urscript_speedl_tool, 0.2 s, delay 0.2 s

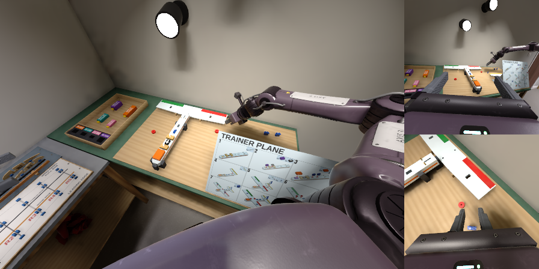R 156 534 543, -31 83 46, 82 0 57, 30. L -510 331 155, 66 7 75, 75 -10 -65, 110. Base. Head -20 50. Camera 659, 0 77 64, 100 0 0

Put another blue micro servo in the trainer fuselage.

speedl(in_tool([-0.141, 0.162, -0.059, 0.36, 0.06, -0.52]), a=5) # right
rq_move(185) # right
speedl(in_tool([0.000, 0.000, 0.000, 0.00, 0.00, 0.00]), a=5) # left
rq_move(0) # left
set_base([0.000, 0.000, 0.00])
set_head([0.00, 0.00])
